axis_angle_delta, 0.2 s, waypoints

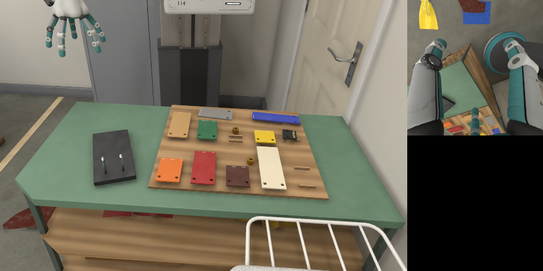R 259 -402 185, 0 0 -100, 0 100 0, 158, tips 0 -90 147, 85 -28 147, 53 73 147, -53 73 147, -85 -28 147. Base. Camera 1319 -119 540, -81 12 -57, 12 99 3

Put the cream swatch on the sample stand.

position: 0.1 0.0 -2.2; rotation: -0.87 -0.48 -0.10 0.1
